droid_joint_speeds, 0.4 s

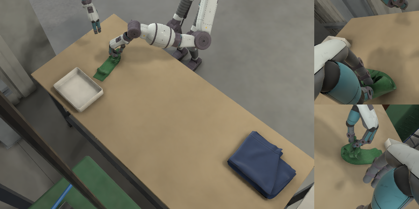R joints 72 43 -38 97 76 -76 -25, 759 -208 135, 0 -1 -100, 50 86 0, 50, tips 21 23 153, 30 93 154, 6 93 154. L joints 67 24 -41 98 39 -75 10, 783 16 69, 3 -2 -100, -82 57 -4, 0, tips 23 -52 151, 30 -72 154, 6 -71 152. Torso joints 452. Base. Camera 1520 1111 1677, -34 -35 -88, -68 73 -2

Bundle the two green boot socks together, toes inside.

[0.00, 0.00, 0.00, 0.00, 0.00, 0.00, 0.00, 0.58, 0.000, 0.000, 0.000, 0.000, 0.000, 0.000, 0.000, 0.000, 0.000, 0.15, -0.15, -0.04, -0.17, -0.12, -0.31, 0.26, 1.00, 0.000, 0.000, 0.000, 0.000, 0.000, 0.000, 0.000, 0.000, 0.000, 0.000, 0.000, 0.000, 0.000]
